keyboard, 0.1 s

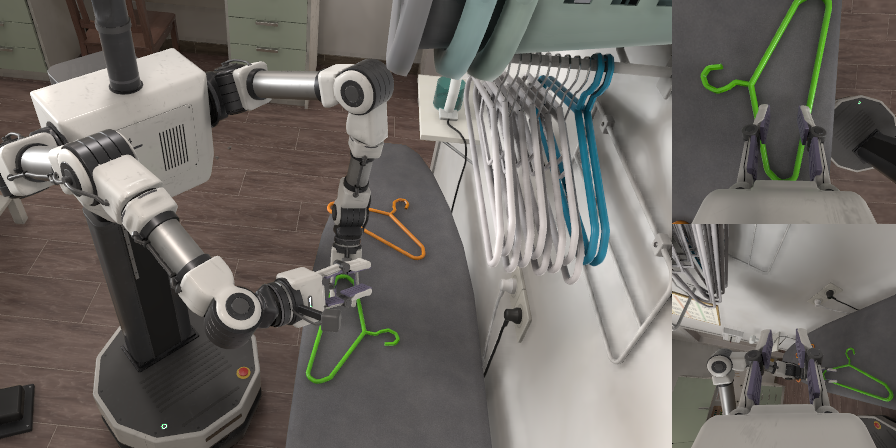R 80 694 601, 82 19 54, 11 87 -48, 30. L 89 1119 900, 0 87 -49, -100 4 8, 36. Camera 2043, 4 69 72, 100 -6 0

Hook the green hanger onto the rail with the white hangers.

L> a8 r6 s1 k4 e2 j1
